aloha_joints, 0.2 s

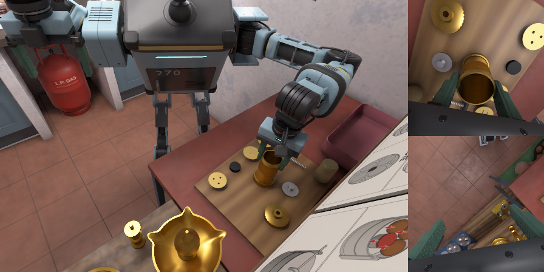R joints 18 136 43 105 138 -95 41, 410 -284 322, 0 0 -100, 0 100 0, 110. L joints 128 44 -84 97 95 -98 -167, 543 232 108, 1 -1 -100, -65 -76 0, 56. Torso joints 309. Base. Camera 911 -22 628, -67 11 -74, 11 99 5
[2.236, 0.771, -1.466, 1.701, 1.651, -1.707, -2.912, 0.51, 0.317, 2.376, 0.756, 1.825, 2.410, -1.655, 0.716, 1.00, 0.309, 0.000, 0.000, 0.000]

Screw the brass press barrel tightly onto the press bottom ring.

[2.231, 0.770, -1.471, 1.698, 1.647, -1.707, -2.915, 0.63, 0.317, 2.379, 0.758, 1.823, 2.411, -1.656, 0.715, 1.00, 0.309, 0.000, 0.000, 0.000]
